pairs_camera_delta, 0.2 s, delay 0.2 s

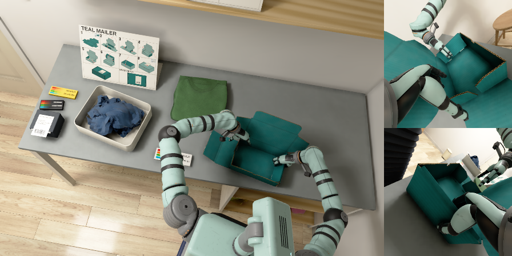R 442 188 1558, -5 43 90, -97 -23 6, 27, tips 13 19 104, 17 60 106, 3 58 106. L 237 68 1529, -5 43 90, -98 -20 4, 62, tips 13 11 103, 13 -89 104, 5 -37 66. Base. Camera 1496, 5 -43 -90

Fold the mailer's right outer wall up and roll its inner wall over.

R: position x=+0 y=+0 z=+0 grip=-2 thumb thumb_x=+0 thumb_y=+1 thumb_z=+0 index index_x=+0 index_y=-1 index_z=+0 middle middle_x=+0 middle_y=+0 middle_z=+0 | L: position x=-1 y=+8 z=+16 grip=-13 thumb thumb_x=-1 thumb_y=-10 thumb_z=-1 index index_x=+0 index_y=+4 index_z=+1 middle middle_x=+0 middle_y=+1 middle_z=-4 | base forward=+0 left=+0 turn_left=+0.0
